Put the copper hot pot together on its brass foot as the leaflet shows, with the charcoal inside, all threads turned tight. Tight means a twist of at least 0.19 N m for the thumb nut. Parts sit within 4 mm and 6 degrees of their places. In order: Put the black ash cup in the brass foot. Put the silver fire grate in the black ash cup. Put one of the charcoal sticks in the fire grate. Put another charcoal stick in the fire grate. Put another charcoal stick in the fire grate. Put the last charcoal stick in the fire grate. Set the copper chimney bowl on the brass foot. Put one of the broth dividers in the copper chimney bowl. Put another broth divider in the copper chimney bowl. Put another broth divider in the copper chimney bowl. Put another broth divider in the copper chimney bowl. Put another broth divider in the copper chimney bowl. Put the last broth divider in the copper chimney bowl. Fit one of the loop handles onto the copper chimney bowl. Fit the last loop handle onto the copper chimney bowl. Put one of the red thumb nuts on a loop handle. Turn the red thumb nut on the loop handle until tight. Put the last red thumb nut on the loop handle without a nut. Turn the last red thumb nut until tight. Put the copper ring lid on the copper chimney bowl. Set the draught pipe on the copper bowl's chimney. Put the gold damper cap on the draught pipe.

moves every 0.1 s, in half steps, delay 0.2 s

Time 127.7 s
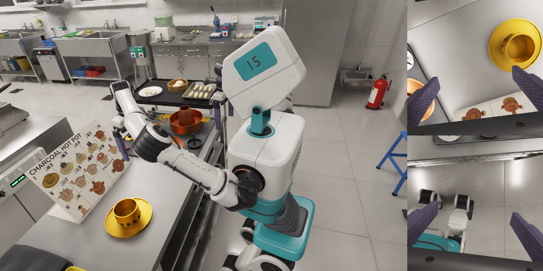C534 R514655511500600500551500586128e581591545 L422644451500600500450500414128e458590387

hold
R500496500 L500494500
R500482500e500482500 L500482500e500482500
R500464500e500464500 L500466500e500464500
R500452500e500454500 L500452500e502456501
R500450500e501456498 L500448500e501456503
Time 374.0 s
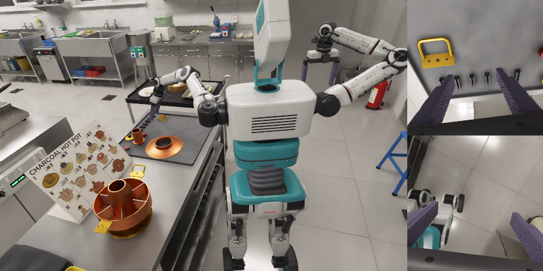C534 R633630542500600501600500500128e685588494 L402694611464593511471500404074e476607553

hold
hold
hold
hold
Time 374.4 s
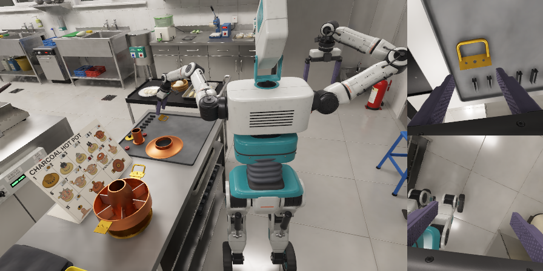C534 R637631546500600500600500496128e686588494 L409695624464593512467499405074e480607563

hold
hold
L500516500
L501532503500498500500e506532506
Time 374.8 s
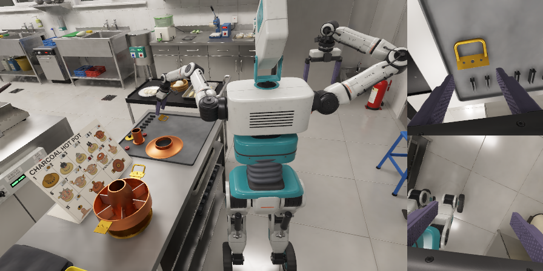C534 R637631545500600500600500496128e686588494 L409694624464593512467500405074e480607562

L501544503
L501548503
L500540500
L500528500
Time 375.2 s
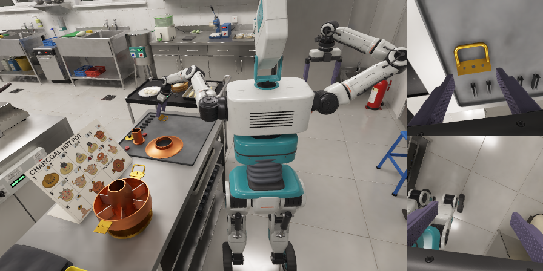C534 R637631545500600500600500496128e686588494 L409700624464593511468499405074e480613563

L502514501
hold
hold
L500500500500500500460
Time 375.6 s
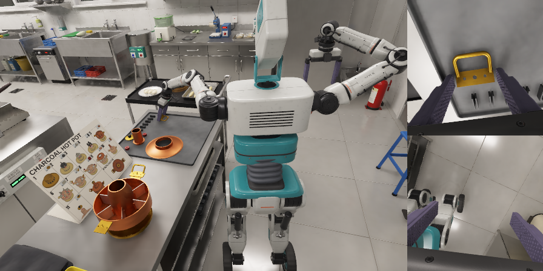C534 R637631545500600500600500496128e686588494 L409707624464593512468500405074e479617563

L500500500500500500460
L500500500500500500460
hold
L500500500
L498500499500500500490
L500500500500500500490
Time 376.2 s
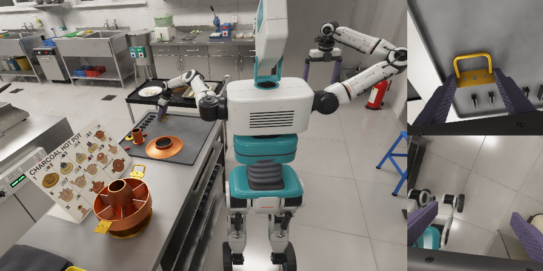C534 R637631545500600500600500496128e686588494 L409707624464593512468500405065e479617563

L500500500500500500490
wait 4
L500480500
L499460497500498500500
L498440489501492498500
L496434471501484498500
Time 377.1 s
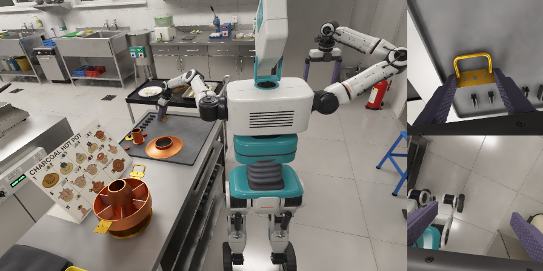C534 R637631545500600500600500496128e686588494 L409707624464593512468500405066e479616563

L490446440502462494500
L484464412504440491500
L481476396503430488500
L485476391503428488500
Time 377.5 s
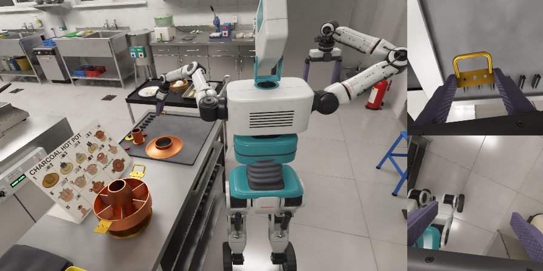C534 R637631545500600500600500496128e686588494 L408693617465593508483502401066e483605563

L485478391503428488500
L485478391503428488500
L485478391505428486500
L486478392506428487500
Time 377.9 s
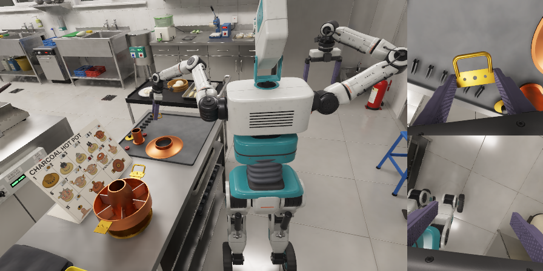C534 R637631545500600500600500496128e686588494 L405688594473596495536505407066e483597560

L486478392505428489500
L485478393503428488500
L484478398506428492500
L483478397508428498500
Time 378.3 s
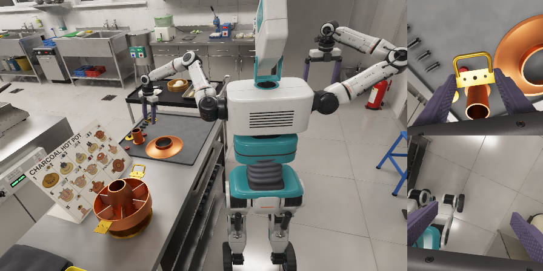C534 R637631545500600500600500496128e686588494 L402683570487598488580503440066e478591557

L483476397511428502500
L482476398512430503500
L479478399511430505500
L479478399511428505500
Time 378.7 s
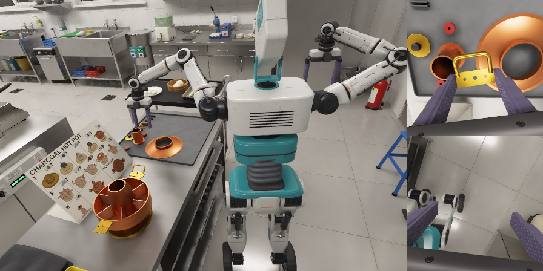C534 R637631545500600500600500496128e686588494 L399679550496599490599502484066e471585552

L480476397511428505500
L479476399511428505500
L477476398511428505500
L477476398509430504500
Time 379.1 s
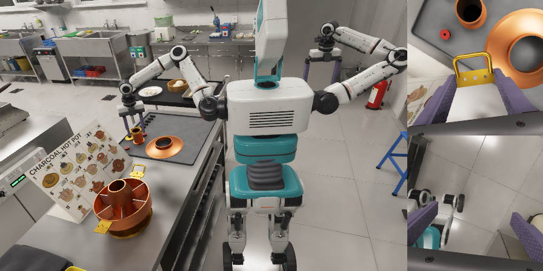C534 R637631545500600500600500496128e686588494 L394673525496600499589504545066e465580545

L478478396509430504500
L477478395507428507500
L477476395502428511500
L476476392497428512500
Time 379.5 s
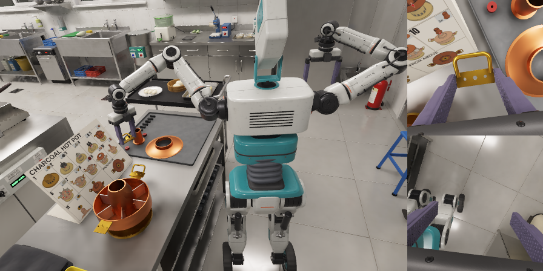C534 R637631545500600500600500496128e686588494 L390668503492600504553501585066e456579538

L476476392494430513500
L476476392494430513500
L477476391495428514500
L478476389495428514500
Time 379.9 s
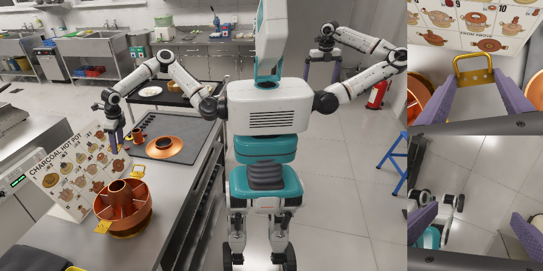C534 R637631545500600500600500496128e686588494 L385663479483598497500503600066e449581533

L478476389494428513500
L479476392494430513500
L482478401495434514500
L486480413497442512500
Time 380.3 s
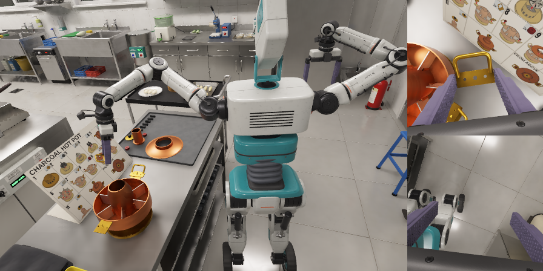C534 R637631545500600500600500496128e686588494 L380658455479596483448504585066e439588527

L489484434497458508500
L492490458497472505500
L496496481498486503500
hold
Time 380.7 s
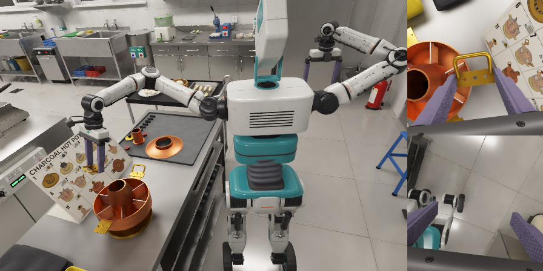C534 R637631545500600500600500496128e686588494 L377654436482594472417501556066e431594518

hold
hold
B500500501
B500500510
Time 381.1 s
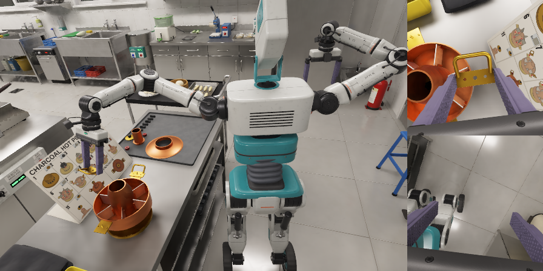C534 R637631545500600500600500496128e686588494 L377653434482594470414500551066e430595517

B500500527
L501500496 B500500544
R497500501 B500500556
B500500561
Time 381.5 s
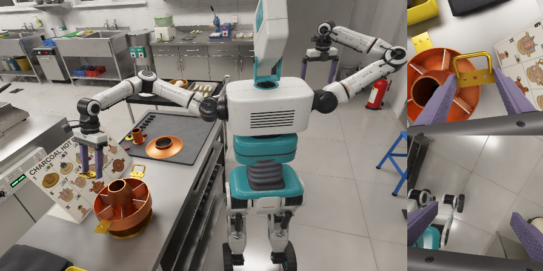C534 R633631550500600500600500501128e686588499 L379653424484594469411500546066e429595512

B500500559
B500500551
B500500537
B500500518
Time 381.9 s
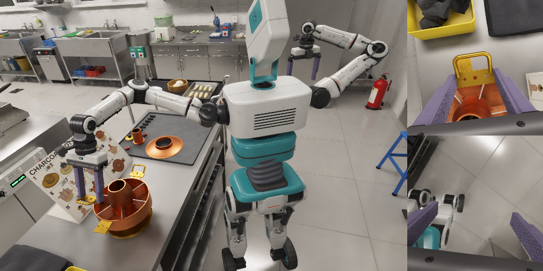C534 R618631562500600500598500519128e679587521 L391653393490594467404500530066e424595488

L501498503
R503500499
hold
L500500500
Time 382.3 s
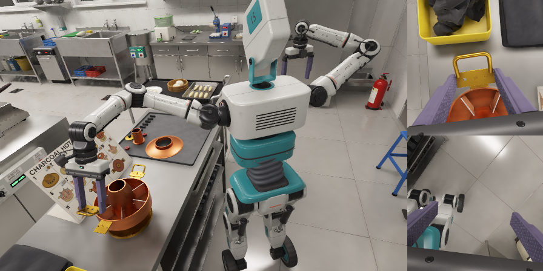C534 R613631565500600500597500524128e675587530 L395653385491594467403500525066e423595479

hold
hold
L500512500
L500526500
L500536500
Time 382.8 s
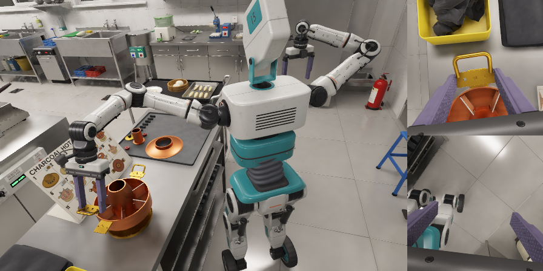C534 R614631565500600500597500524128e676588529 L395653386491594467403500525066e423595480

L499540502
L501540503
L502540501
L500540500
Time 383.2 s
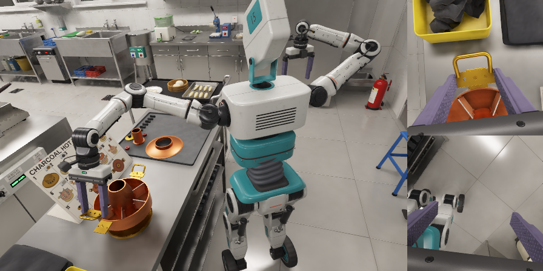C534 R614631565500600500597500524128e676588529 L395661386491594466403500525066e422597480

L499540502
L499534502
L500526500
L500514500
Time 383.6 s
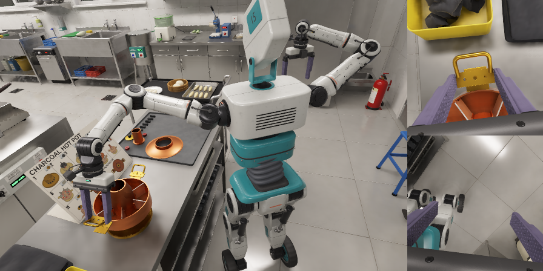C534 R614631565500600500597500524128e676588529 L395670386491594467403500525066e422598480

hold
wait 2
L500502500
L500508500
L502510501
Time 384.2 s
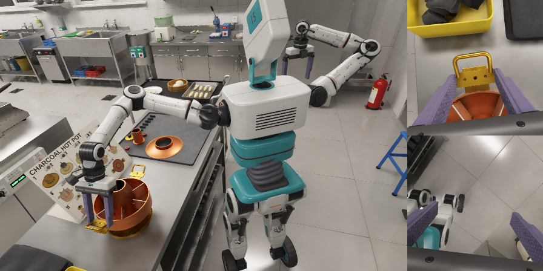C534 R614631565500600500597500524128e676588529 L395673386491594467403500525066e422599480

L502510501
L500510500
L500512500
L500512500
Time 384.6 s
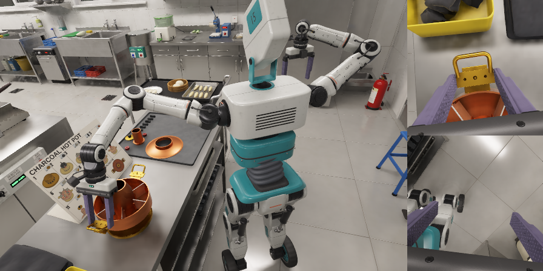C534 R614631565500600500597500524128e676588529 L395675386491594467403500525066e422599480

L500510500
L500508500
hold
hold
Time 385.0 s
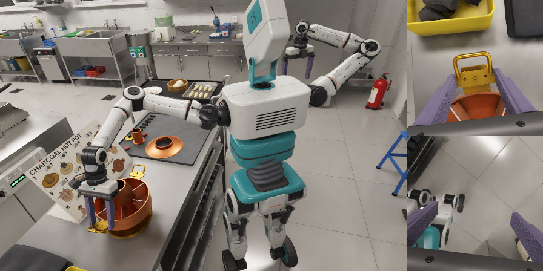C534 R614631565500600500597500524128e676588529 L395678386491594467403500525066e421599479

hold
hold
L500500500500500500511
hold
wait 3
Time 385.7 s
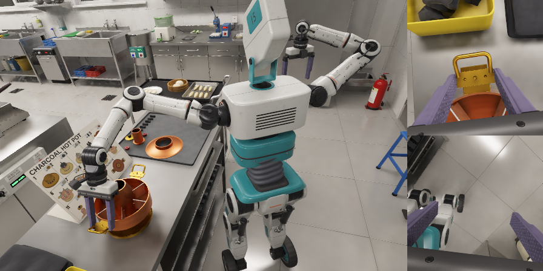C534 R614631565500600500597500524128e676588529 L395678386491594466403500525074e421600479

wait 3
L500482500
L499462502500500500463
L499438509
L497426519503500499500
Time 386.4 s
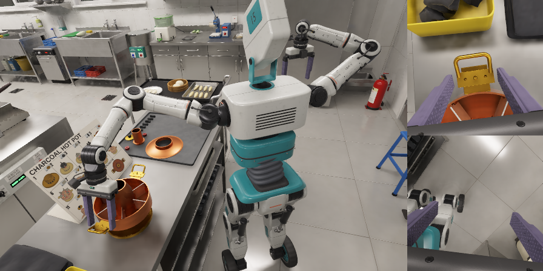C534 R614631565500600500597500524128e676588529 L395676386491594466403500525077e422599479

L493432553506496499500
L488446586506490499500
L485454608507488497500
L484458620509488497500
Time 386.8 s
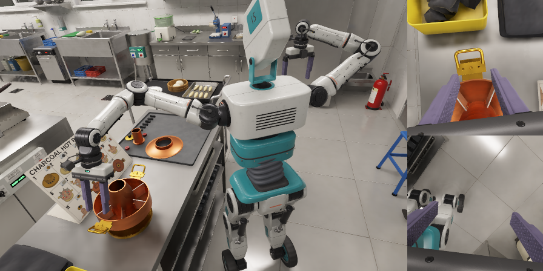C534 R614631564500600500597500524128e676588529 L393661394492595468403499523044e423596484

L485460623509488497500
L482464623508488498500
L481472625510488499500
L482478627511488498500
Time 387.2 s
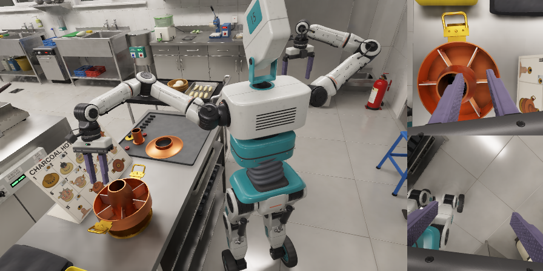C534 R614631565500600500597500524128e676588529 L390652420496596473401500514040e430593501

L480486629511488498500
L479492631510488499500
L481496632510488499500
L480500629510488499500
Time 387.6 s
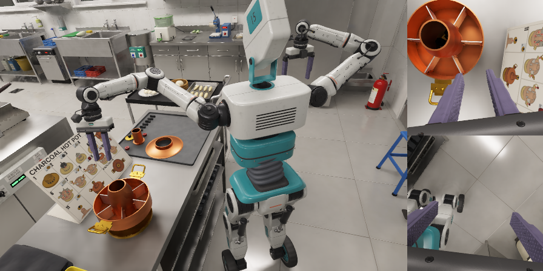C534 R614631565500600500597500524128e676588529 L385648447498598479400500505040e437593514

L480502629512488501500
L480502629512488501500
L480500629509488501500
L480500629509488501500
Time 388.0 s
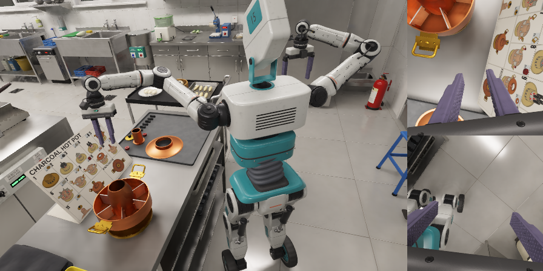C534 R614631565500600500597500524128e676588529 L381648476500599485400499495040e443596522

L480500629512488501500
L479502628512488501500
L479504628512488501500
L480514626511488502500
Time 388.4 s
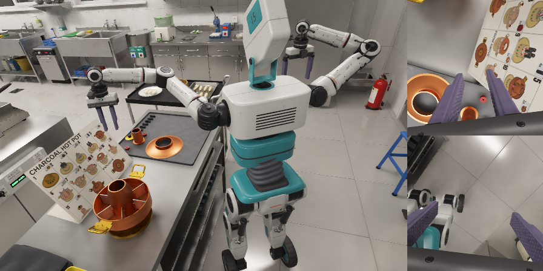C534 R614631565500600500597500524128e676588529 L376648504501600491401499486040e447598527

L480542612509488501500
L482572594509490501500
L486588568
L490588544506496502500
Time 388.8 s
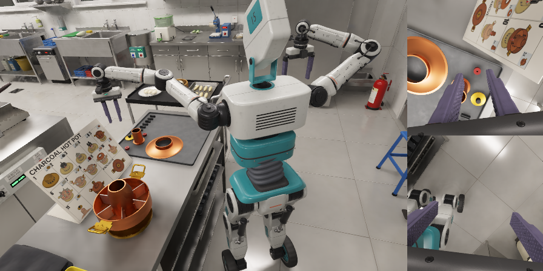C534 R614631565500600500597500524128e676588529 L372654530501600497403500477040e445601526

L494568527
L496544517
L497522508502500501500
hold
